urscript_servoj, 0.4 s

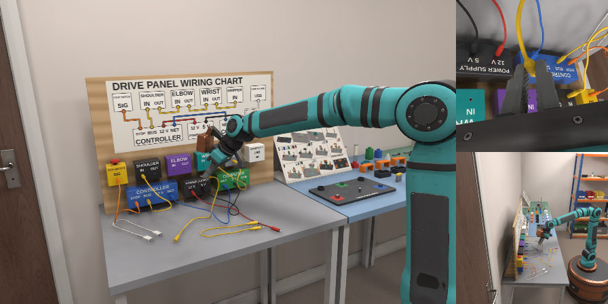R joints -31 0 104 21 42 -32, 645 414 169, 37 50 -78, -79 61 1, 10. Camera -416 562 517, 95 -20 -24, -22 -98 -4
servoj([-0.5448, -0.0079, 1.8227, 0.3582, 0.7244, -0.5597])
rq_move(231)

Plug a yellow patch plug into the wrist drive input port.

servoj([-0.6006, 0.0362, 1.7542, -0.2668, 0.6905, 0.4060])
rq_move(255)
